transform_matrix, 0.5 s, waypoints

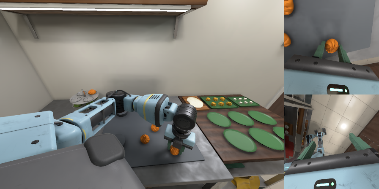R 314 -386 1153, 0 0 -100, 0 -100 0, 110. L 456 150 864, 0 0 -100, 38 -92 0, 41. Base. Head 49 32. Camera 181 68 1313, 56 64 -52, 75 -66 0
right matrix: 1.000 0.001 0.000 0.314 0.001 -1.000 0.000 -0.386 0.000 0.000 -1.000 1.153; gripper: 0.110
left matrix: 0.923 0.385 0.003 0.456 0.385 -0.923 -0.002 0.150 0.002 0.003 -1.000 0.864; gripper: 0.041
base: 0.000 0.000 0.000
head: 0.851 0.551

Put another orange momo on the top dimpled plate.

left matrix: 0.923 0.385 0.003 0.447 0.385 -0.923 -0.002 0.168 0.002 0.003 -1.000 0.897; gripper: 0.040
